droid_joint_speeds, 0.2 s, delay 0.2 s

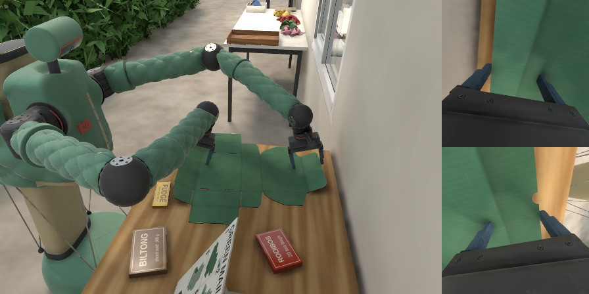R joints 100 33 -98 117 -69 87 -13, 586 -19 30, -26 -2 -96, -96 -9 26, 98. L joints 105 13 -117 64 101 -67 -37, 1027 20 30, 26 3 -97, -96 -9 -26, 96. Torso joints 463. Base. Camera 868 -1055 753, -14 83 -53, 99 17 0

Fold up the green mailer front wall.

[0.10, 0.04, -0.11, 0.30, -0.51, -0.20, 0.29, 0.13, -0.17, -0.18, 0.13, -0.55, 0.29, -0.46, -0.40, 0.13, -0.004, 0.000, 0.000, 0.00]
